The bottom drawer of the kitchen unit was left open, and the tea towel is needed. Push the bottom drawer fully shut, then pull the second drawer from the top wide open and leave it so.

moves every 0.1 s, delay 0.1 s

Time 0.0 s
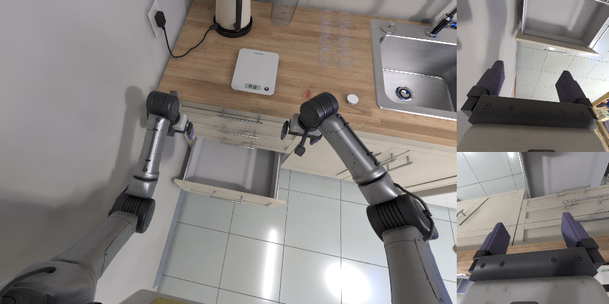C569 R561662327500600500402500519094e599621254 L451669335500600500598500481094e430649261

hold
R500501500 L500501500
R500504500e500504500 L500504500e500504500
R500508500e500508500 L500508500e500508500
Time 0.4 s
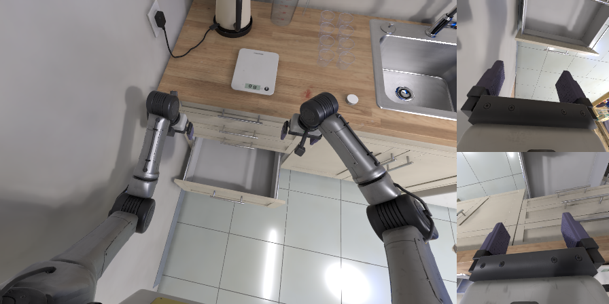C568 R561662327500600500402500519094e599621254 L451669335500600500598500481094e430649261

R500512500e500512500 L500511500e500512500
R500515500e500515500 L500514500e500515500
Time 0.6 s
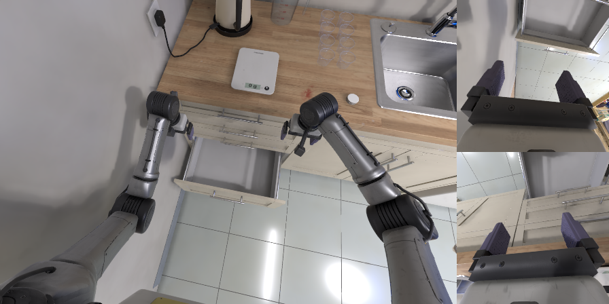C569 R561662327500600500402500519094e598622254 L451669335500600500598500481094e430650261

R500519500e500519500 L500519500e500519500
R500522500e500521500 L500523500e500521499
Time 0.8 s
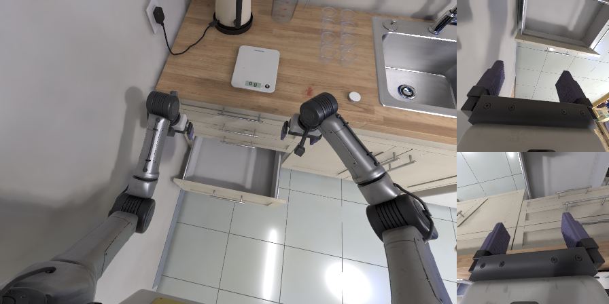C568 R561662327500600500402500519094e598622254 L451669335500600500598500481094e430651261

R500525500e499522499 L500525499e500522499
R500525500e499523499 L500525500e500522499
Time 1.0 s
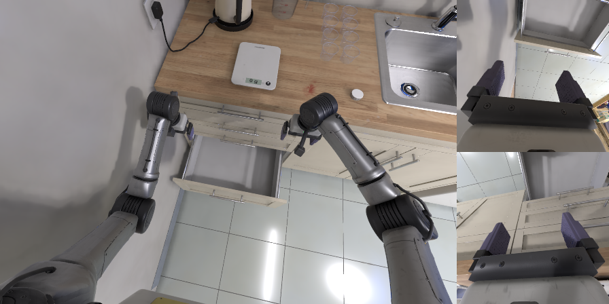C569 R561663327500600500402500519094e598621254 L451670335500600500598500481094e430650260

R500522499e500522499 L500522500e500522500
R500522500e500522500 L500522500e500522500
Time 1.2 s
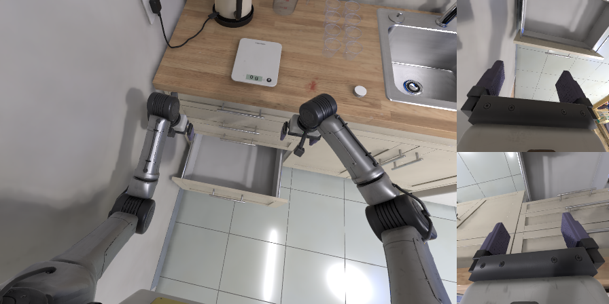C569 R561664327500600500402500519094e598623254 L451671335500600500598500481094e430651260

R500522500e500522500 L500522500e500522500
R500522500e500521500 L500522500e500522500
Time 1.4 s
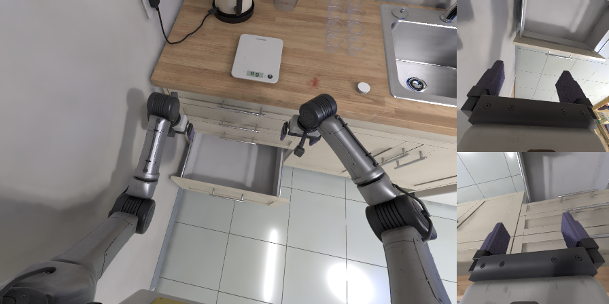C569 R561664327500600500402500519094e598622254 L451671335500600500598500481094e430650260

R500521500e500521500 L500521500e500521500
R500520500e500521500 L500520500e500521500
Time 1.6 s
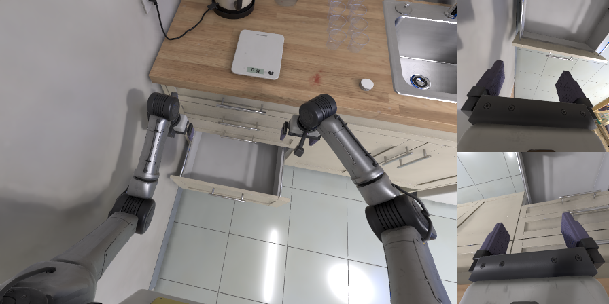C569 R561664327500600500402500519094e598621254 L451671335500600500598500481094e430650260

R500521500e500521500 L500521500e500521500
R500521500e500521500 L500521500e500521500
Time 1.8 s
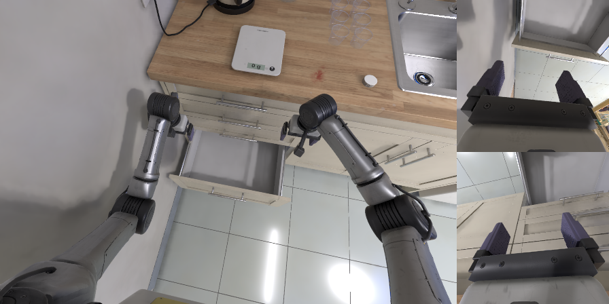C569 R561663327500600500402500519094e598623254 L451670335500600500598500481094e430651260

R500520500e500521500 L500521500e500521500
R500521500e500521500 L500522500e500521500
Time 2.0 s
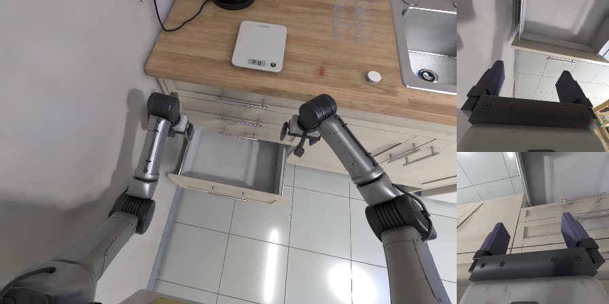C569 R561664327500600500402500519094e598623254 L451671335500600500598500481094e430651260

R500522500e500521500 L500521500e500521500
R500521500e500521500 L500520500e500521500
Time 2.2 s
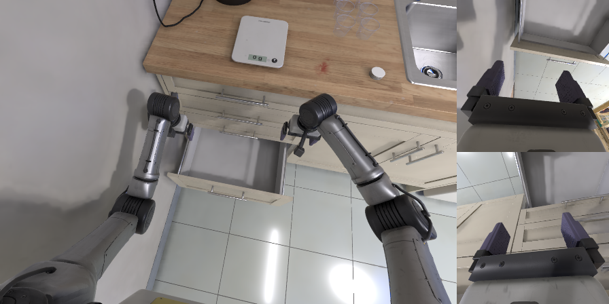C569 R561664327500600500402500519094e598623254 L451671335500600500598500481094e430651260

R500520500e500521500 L500520500e500521501
R500520500e501521500 L500520500e500521501
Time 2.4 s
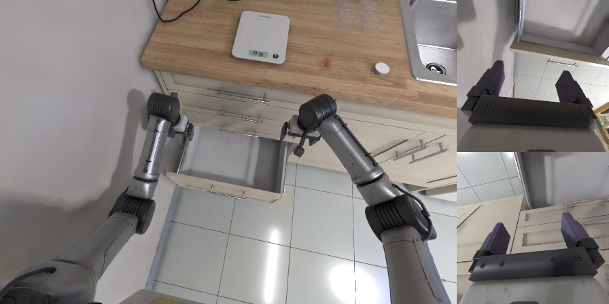C569 R561664327500600500402500519094e598623254 L451671335500600500598500481094e430651260

R500522500e500522500 L500522500e500522500
R500522500e500522500 L500521500e500522500
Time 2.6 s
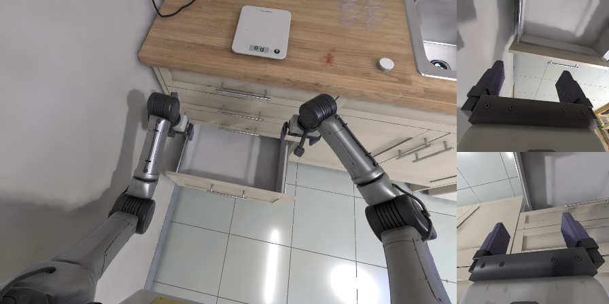C569 R561663327500600500402500519094e598621254 L451670335500600500598500481094e430650260

R500522500e500522500 L500522500e500522500
R500522500e500522500 L500523500e500522500
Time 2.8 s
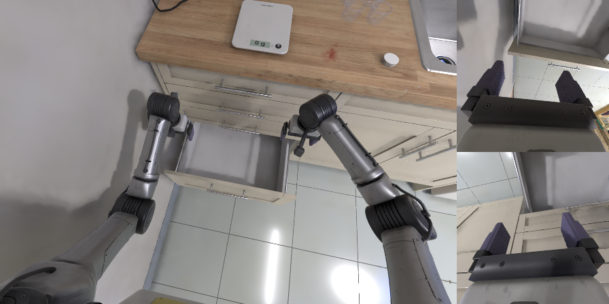C569 R561663327500600500402500519094e598623254 L451670335500600500598500481094e430651260

R500521500e500522500 L500522500e500522500
R500521500e500522500 L500521500e500522500
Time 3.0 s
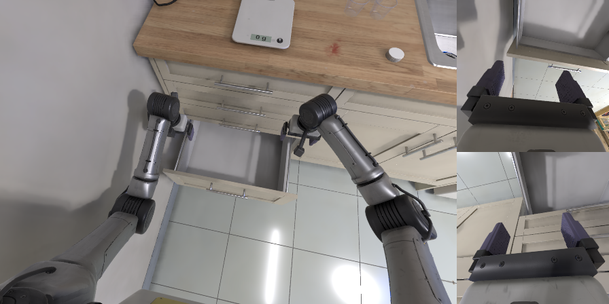C569 R561664327500600500402500519094e598623254 L451671335500600500598500481094e430651260

R500521500e500521500 L500521500e500521501
R500521500e500521500 L500521500e500521500
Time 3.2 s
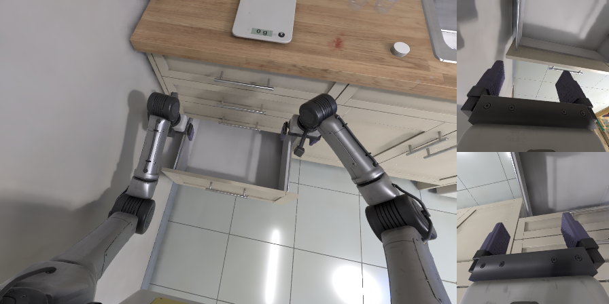C569 R561663327500600500402500519094e598623254 L451670335500600500598500481094e430651260

R500521500e500521500 L500520500e500521500
R500521500e500521500 L500521500e500521500
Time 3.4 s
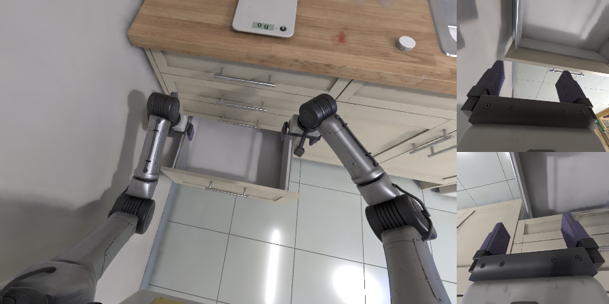C569 R561663327500600500402500519094e598623254 L451670335500600500598500481094e430651260

R500521500e500521500 L500521500e500521500
R500522500e500521500 L500522500e500521500
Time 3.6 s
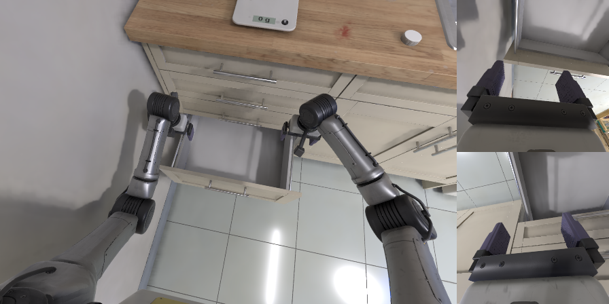C569 R561663327500600500402500519094e598623254 L451670335500600500598500481094e430651260

R500522500e500521500 L500521500e500521500
R500520500e500521500 L500521500e500521500
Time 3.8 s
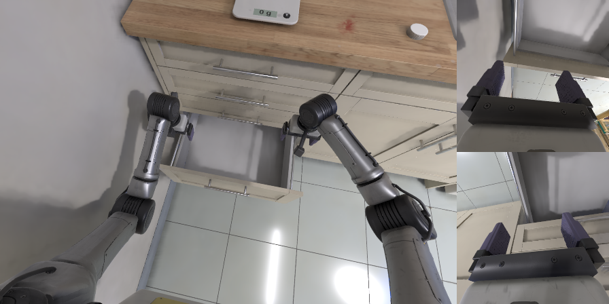C569 R561664327500600500402500519094e598623254 L451671335500600500598500481094e430651260

R500519500e501521500 L500520500e500521501
R500518500e501521500 L500518500e500521501
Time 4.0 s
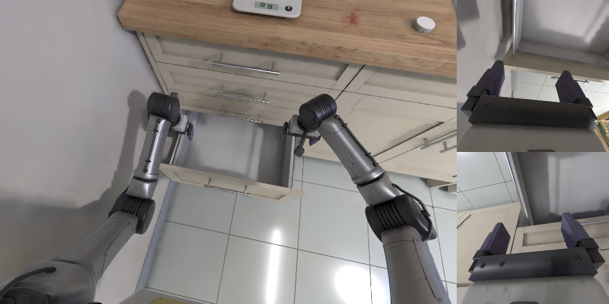C569 R561663327500600500402500519094e598623254 L451671335500600500598500481094e430651260

R500515500e501518501 L500514500e500519502
R500510500e501513501 L500510501e500514502
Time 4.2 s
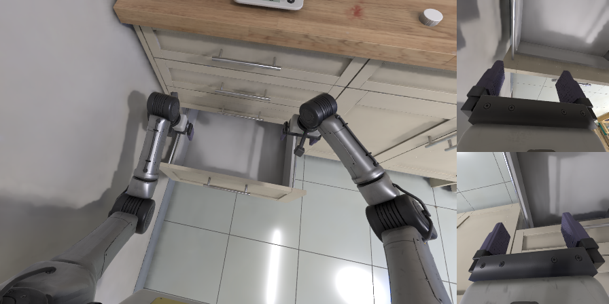C569 R561663327500600500402500519094e598622254 L451670335500600500598500481094e430650261

R500506500e501507500 L500506501e500507501
hold
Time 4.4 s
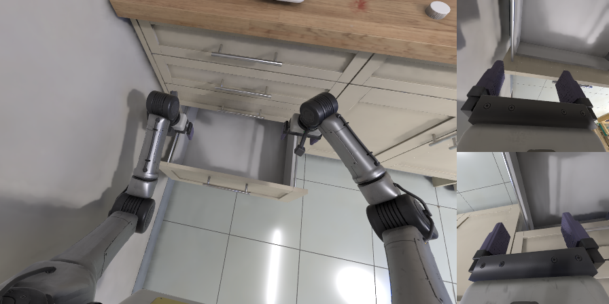C569 R561661327500600500402500519094e599621255 L451668335500600500598500481094e430649261

hold
hold
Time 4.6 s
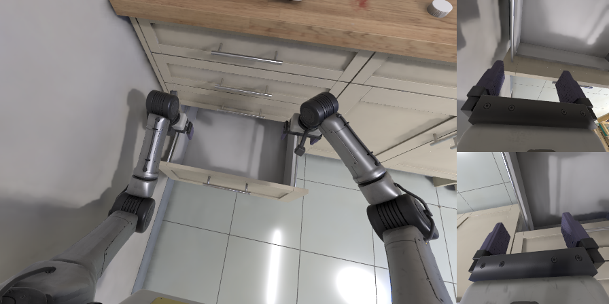C569 R561662327500600500402500519094e599621254 L451669335500600500598500481094e430649261

R500501500
hold
R500501499500500500460
R499503494502498499460
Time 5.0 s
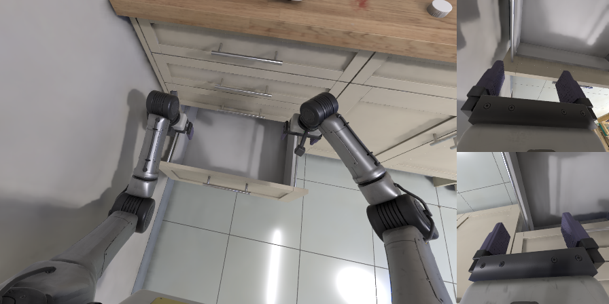C569 R561662327500600500402500519094e599621254 L451669335500600500598500481094e430649261

R497507488504496497460
R494513478507494495500
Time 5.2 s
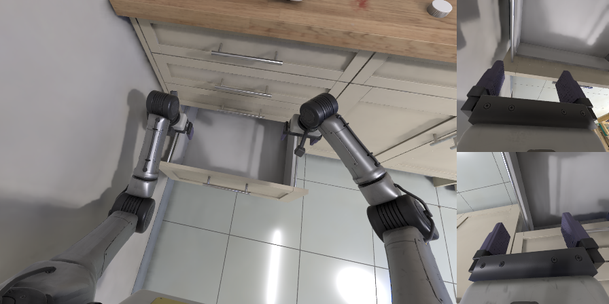C568 R561663325502600503401501517087e600622252 L451669335500600500598500481094e430649261

R491517470510492493460
R490519465512489492460
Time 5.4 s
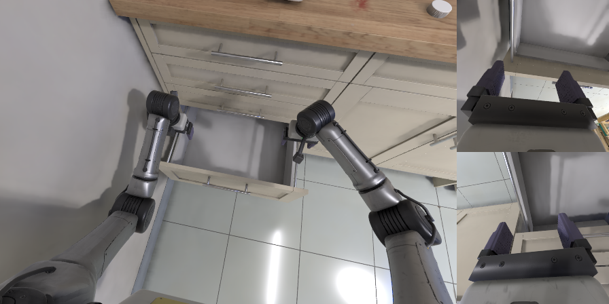C568 R559666319507599510401505511069e603625247 L451669335500600500598500481094e430649261

R489520463512488492460
R489521462513488492460
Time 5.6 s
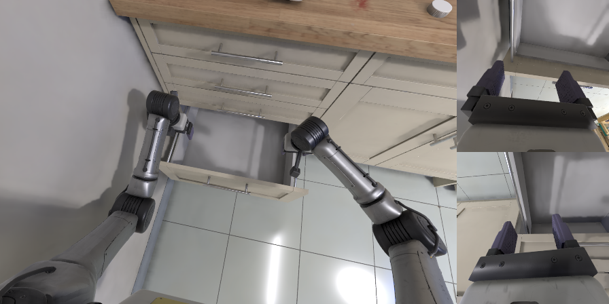C569 R557669313510598517401509505056e606627241 L451669335500600500598500481094e430649261

R489521462513489492460
R489520462513489491460
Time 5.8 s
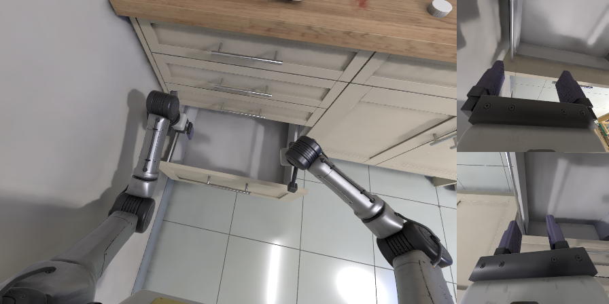C569 R554675303515594530401517496033e608630234 L451669335500600500598500481094e430649261

R488520462513489491467
R488520462513488491500
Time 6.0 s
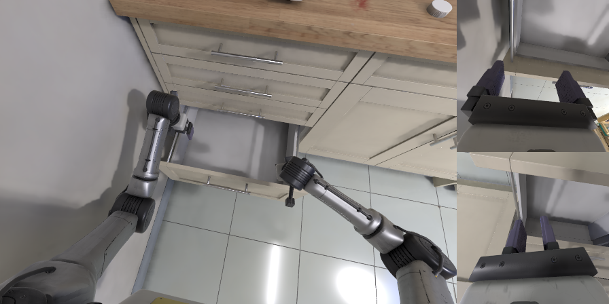C569 R553678297518591538403522492020e609632228 L451669335500600500598500481094e430649261

R488520462513488492500e505508473
R488519462513488492500e503508475
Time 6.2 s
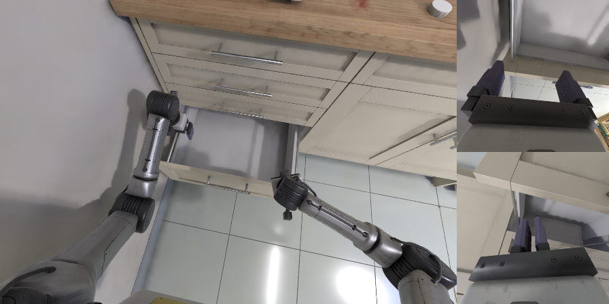C569 R550682289519586548405529486002e610634222 L451669335500600500598500481094e430649261

R489520463513489491500e500509475
R489522467513489491500
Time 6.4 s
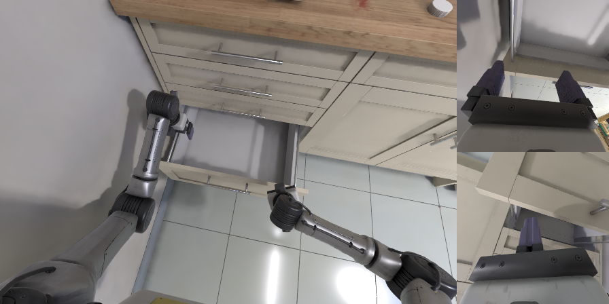C569 R548686281520579557409536481000e610635217 L451669335500600500598500481094e430649261

R490526473513489491500
R492533484513488491500
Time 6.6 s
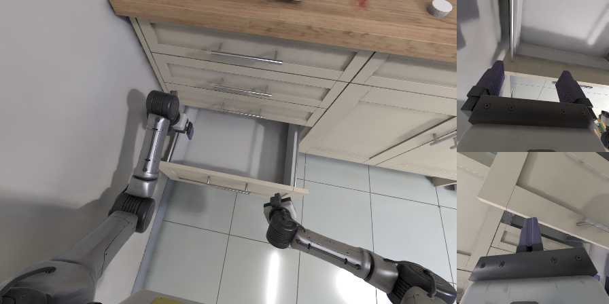C569 R545691274520572566413544478000e609638212 L451669335500600500598500481094e430649261

R494536497513489492500
R499530516510491494500e488507506
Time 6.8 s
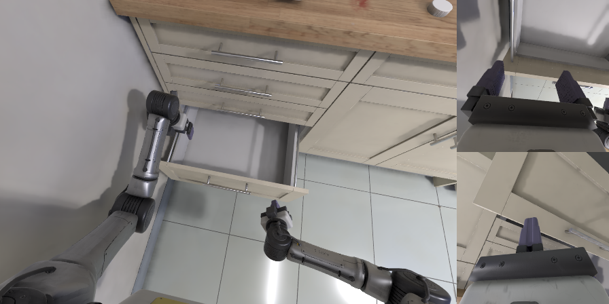C569 R544700272518562576419553475000e606640210 L451669335500600500598500481094e430649261

R503520530506494496500e491502516
R506509535e495499518
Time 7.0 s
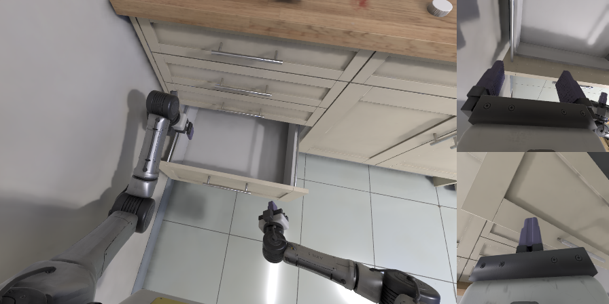C569 R544704275516559579422557474000e604641213 L451669335500600500598500481094e430649261

R507503532e497498516
R506500528500500500500e498497515
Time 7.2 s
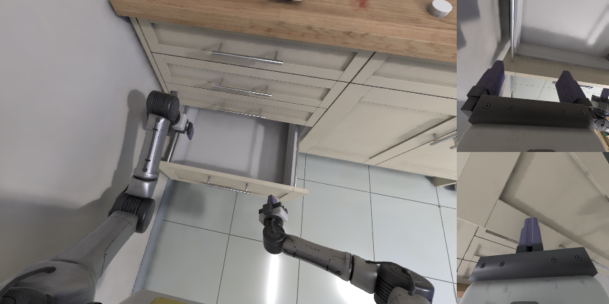C568 R545706284516557580423558474000e603641216 L451669335500600500598500481094e430649261

R506500528e498497516
R508500540e496497521
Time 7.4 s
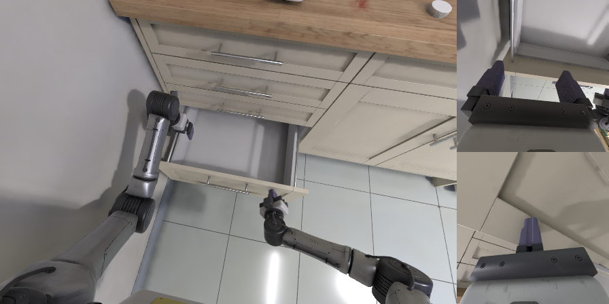C569 R546706287515557580423558474000e603640220 L451669335500600500598500481094e430649261

R511500553e494496526
R513500562e491494530
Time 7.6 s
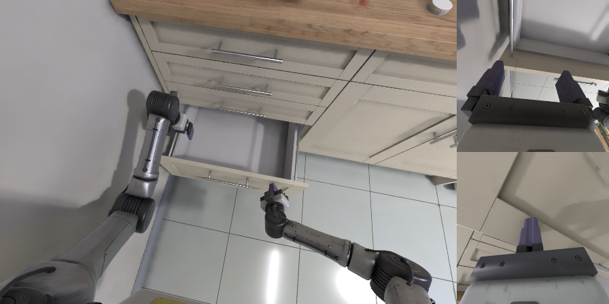C569 R547705295515557580423558473000e602639225 L451669334500600500598500481094e430649262

R513499564e488493531 L500498505
R512499561e486493531
